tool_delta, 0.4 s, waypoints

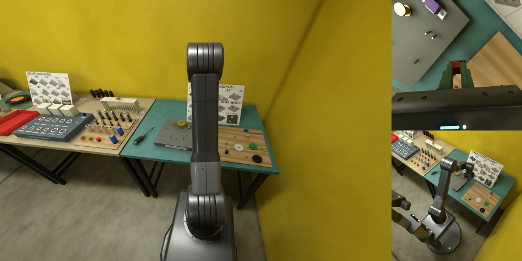R 82 586 672, 1 100 0, 82 0 58, 13. Base. Head 8 43. Camera 1527, 0 69 72, 100 0 0

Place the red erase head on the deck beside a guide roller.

R597386485501501545487 B500500500
